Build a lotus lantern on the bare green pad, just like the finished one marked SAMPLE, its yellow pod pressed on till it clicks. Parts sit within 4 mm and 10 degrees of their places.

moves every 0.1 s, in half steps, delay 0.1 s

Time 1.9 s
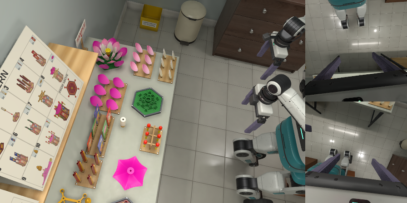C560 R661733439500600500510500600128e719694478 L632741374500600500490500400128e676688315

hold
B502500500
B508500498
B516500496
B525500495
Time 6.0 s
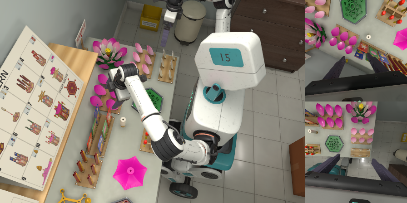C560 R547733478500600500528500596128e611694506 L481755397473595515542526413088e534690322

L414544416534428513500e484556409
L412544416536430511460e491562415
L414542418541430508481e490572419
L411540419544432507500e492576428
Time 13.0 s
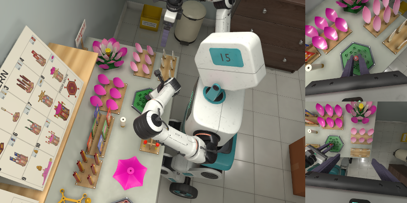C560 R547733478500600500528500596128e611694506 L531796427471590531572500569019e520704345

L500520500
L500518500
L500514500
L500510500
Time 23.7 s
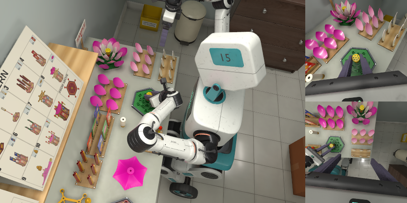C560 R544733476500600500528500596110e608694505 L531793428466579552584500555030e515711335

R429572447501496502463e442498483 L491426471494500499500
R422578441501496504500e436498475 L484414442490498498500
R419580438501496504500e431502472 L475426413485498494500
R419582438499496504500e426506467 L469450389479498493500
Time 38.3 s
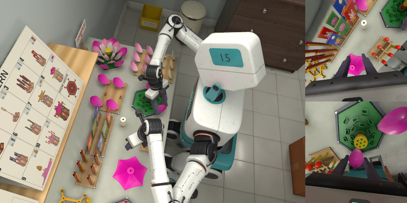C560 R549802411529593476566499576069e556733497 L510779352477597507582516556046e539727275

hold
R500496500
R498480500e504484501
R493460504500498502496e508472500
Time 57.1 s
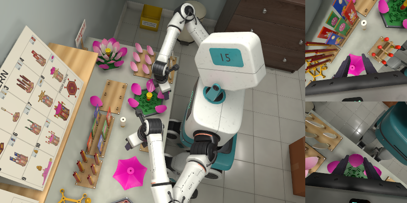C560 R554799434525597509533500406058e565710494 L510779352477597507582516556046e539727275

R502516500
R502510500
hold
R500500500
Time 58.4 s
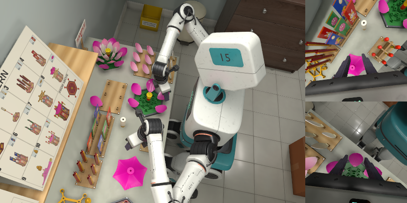C560 R554799434525597509533500406062e565711494 L510779352477597507582516556046e539727275

R435436489501510513500
R405452484501516519500e496476468
R384474478502520523500e482482456
R374492478502522525500
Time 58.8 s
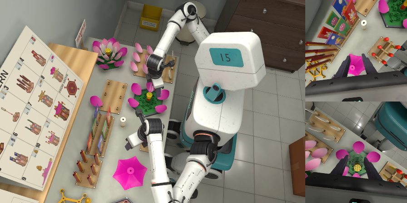C560 R537787431514599508524504403062e566705491 L510779352477597507582516556046e539727275

R370502477501522527500
R370504477499520527500
R370504477499520529500
R368506476499522529500
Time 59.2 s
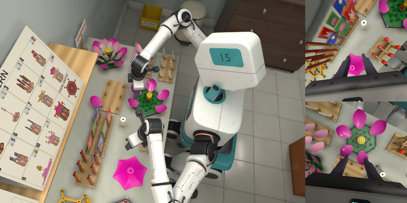C560 R509786426497600507507507401062e559706480 L510779352476597507582516556046e539727275

R368506476497522528500
R370506477495520528500e471522445
R372510477495520528500
R383524482495518526500
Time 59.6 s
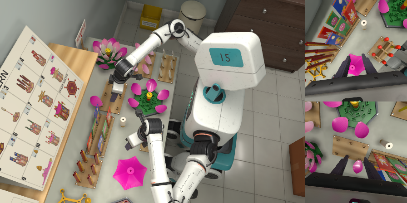C560 R481787421479598507490505401062e551711468 L510779352477597507582516556046e539727275

R400540487495514521500
R436544494
R469538498499502506500
R489522501
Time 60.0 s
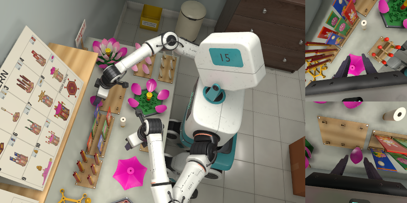C560 R463795419470595506481500402062e545720458 L510779352477597507582516556046e539727275

R496508501
hold
R500502500
hold
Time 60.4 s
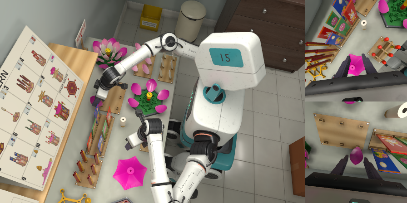C560 R462797419469595506481500402062e544722458 L510779352477597507582516556046e539727275

hold
R496508499
R494518500
R492524500
R492524500
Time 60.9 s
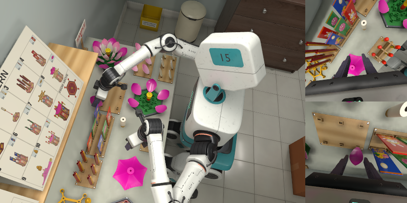C560 R462799419469595506481500402062e544723458 L510779352477597507582516556046e539727275

R494518500
R498512501500500502460
R500506502500500502460
R500500502500500500460
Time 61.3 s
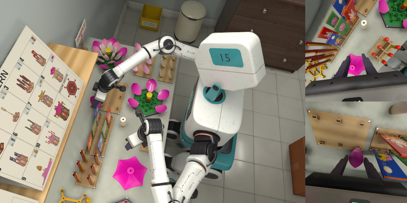C560 R460803419468595506481500402062e543726457 L510779352477597507582516556046e539727275

R498500500500500500460
R498496500500500500490
R498482500500500500490
R502462500500498500490
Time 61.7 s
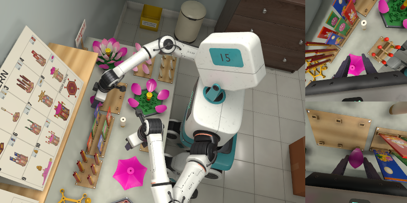C560 R460803419468595506481500402058e543726457 L510779352477597507582516556046e539727275

R519440497500486498500
R542430490501470494500
R577440481501446490500
R608462474501428488500
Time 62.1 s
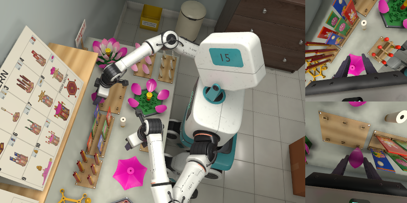C560 R464791419469595503492501400058e546719461 L510779352477597507582516556046e539727275

R623480472499418489500
R630490469496414491500e533488579
R630492469495412497500
R630494467492412500500
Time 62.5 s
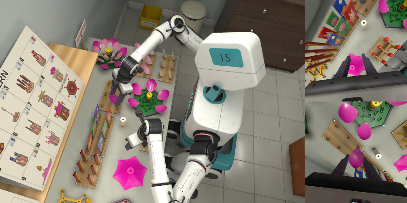C560 R490785412478597487549499413058e554713478 L510779352477597507582516556046e539727275

R630504469489414503500
R623516470488418505500
R599538476490434506500
R570558483493454504500e503538530
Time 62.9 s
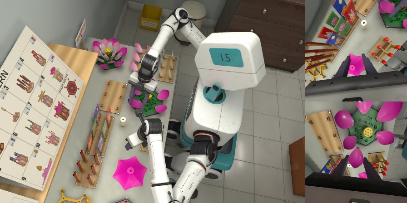C560 R517786406488594469592499460058e560717493 L510779352477597507582516556046e539727275

R539560492493476502500
R513546497
R502526499
hold
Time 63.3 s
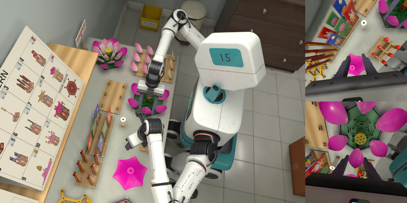C560 R527797403492592463598500481058e560725498 L510779352477597507582516556046e539727275

hold
hold
R500500500500498500500
R500504500
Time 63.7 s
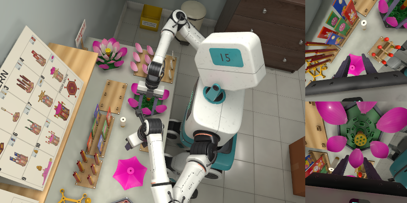C560 R527798403493593463598500481058e559725498 L510779352477597507582516556046e539727275

R500508500
R500512500
R500514500
R500516500
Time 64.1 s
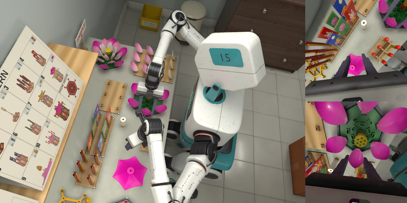C560 R527800403493593463598500481058e559726498 L510779352477597507582516556046e539727275

hold
hold
R502500500
hold
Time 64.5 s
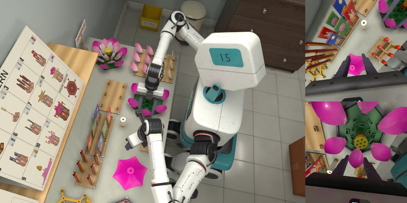C560 R527802403493592463598500481058e559727498 L510779352477597507582516556046e539727275

R500500500500500500510
R500500500500500500508
hold
hold
R500496500
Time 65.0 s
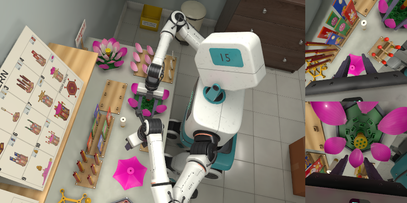C560 R527802403493592463598500481069e559727498 L510779352477597507582516556046e539727275

R500478500
R500456506500502498495
R500438531503516495500
R503432563506530491500
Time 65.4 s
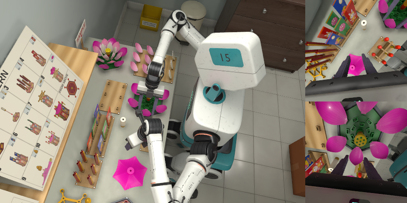C560 R527797404493593463598500481061e560725498 L510779352477597507582516556046e539727275

R507448595507546489500e567464546
R509472618510558486500e577472553
R510490629512564486500
R509500632511566488500
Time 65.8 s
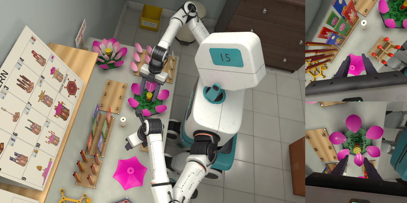C560 R528786423489595471586494450061e574718508 L510779352477597507582516556046e539727275

R509502634511566490500
R509502634510568492500e577508538
R507502632510568494500e576510534
R509502632509568496500e573518529
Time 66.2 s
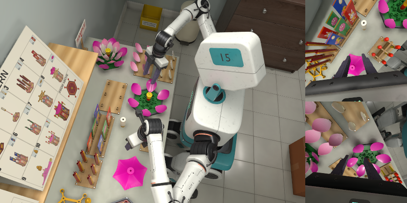C560 R530785452485597484550494414061e592720518 L510779352477597507582516556046e539727275

R509504634509568498500e570526526
R507506632508566500500
R502522612508556502500
R496540588505544503500
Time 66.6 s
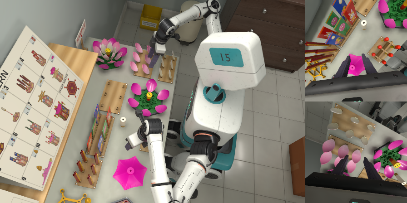C560 R533786480481598497502497400061e607725525 L510779352477597507582516556046e539727275

R493544552504526501500
R493538521
R495524503
R500510500502500500500
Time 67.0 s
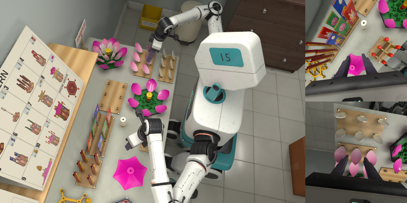C560 R531794493480598503481499402061e611731526 L510779352477597507582516556046e539727275

hold
hold
R498508501
R496518501
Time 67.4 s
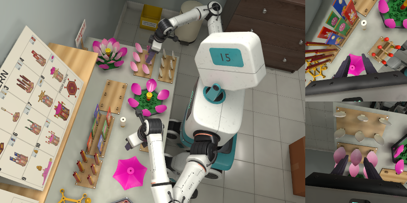C560 R531795493480598504481500402061e611731526 L510779352477597507582516556046e539727275

R496524501
R496524501
R496520499
R498512501500500502460
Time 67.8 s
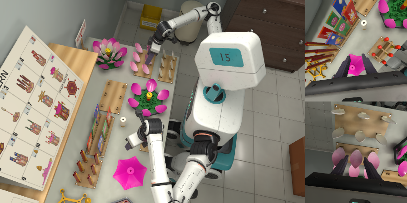C560 R531800493480598504481500402061e610732527 L510779352477597507582516556046e539727275

R500504500500500500460
R500500500500500500460
hold
hold
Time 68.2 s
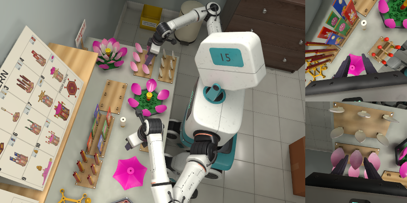C560 R530802493480598504481500402061e610733527 L510779352477597507582516556046e539727275

R500500500500500500490
R500498500500500500490
R500484500500500500490e499486496
R499462498500496500500
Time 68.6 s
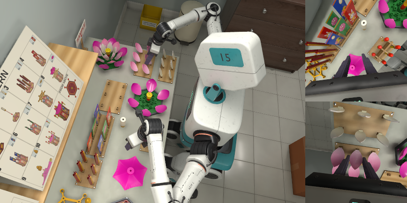C560 R530801493479598504481500402050e610733527 L510779352477597507582516556046e539727275

R499436489503486497500
R502420478506470493500
R509426457509444490500
R513448439512422486500
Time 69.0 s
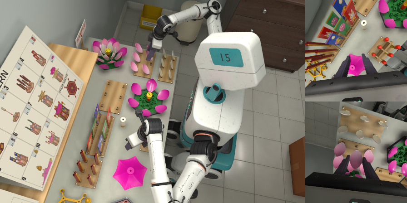C560 R530787489482598503498503400050e608727525 L510779352477597507582516556046e539727275

R515472432510414484500e456462478
R518488430506412483500
R520498431504410485500
R520506429503408486500
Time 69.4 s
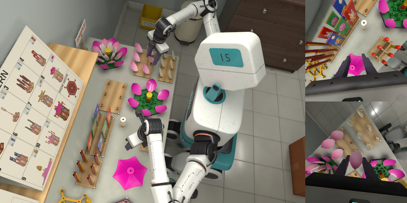C560 R534781474492600502560506421050e599720521 L510779352477597507582516556046e539727275

R520508429502408486500e450486477
R518506428498410485500e451488475
R518506430495410486500e449496474
R520506431493410488500e447502474
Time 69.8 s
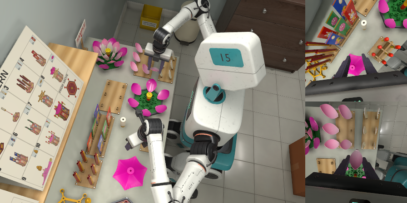C560 R538782459502600500598498478050e588717516 L510779352477597507582516556046e539727275

R520504429491410487500e447504474
R518506428489410487500e444508469
R518506430485410488500e444512467
R520506431482410489500e447516466
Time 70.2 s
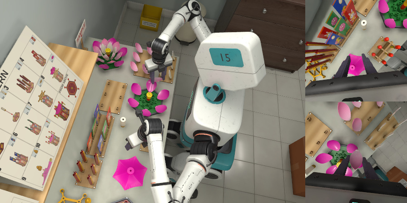C560 R543784443513599498588490546050e576717509 L510779352477597507582516556046e539727275

R520506431482410491500e445520463
R517512432480414491500e446526461
R515526440482426491500
R514542452483440494500
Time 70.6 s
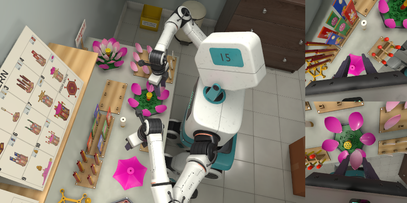C560 R547786428522597496540495591050e564722501 L510779352477597507582516556046e539727275

R507546473488466497500
R502540490496488499500
R500524500
hold
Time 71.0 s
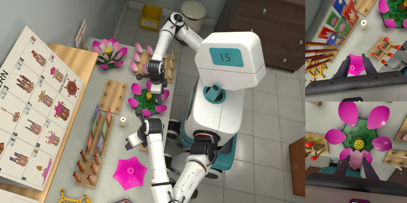C560 R548795423526596495519500598050e557729497 L510779352477597507582516556046e539727275

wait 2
R500500500
R500502500498500501500
R500508500
R500512500
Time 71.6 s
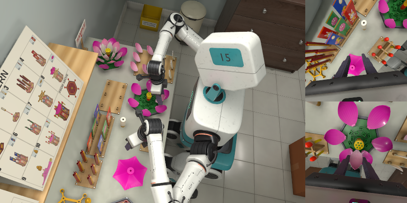C560 R548795423525597495519501598050e557730497 L510779352477597507582516556046e539727275

R500516500
R500516500
R500510500
hold
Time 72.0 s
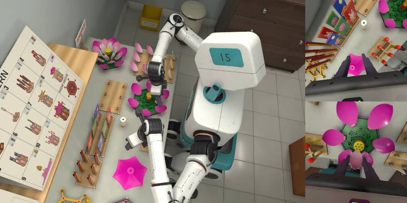C560 R548798423525597494519501598050e557732498 L510779352477597507582516556046e539727275

hold
R500500500500500500510
R500500500500500500507
hold
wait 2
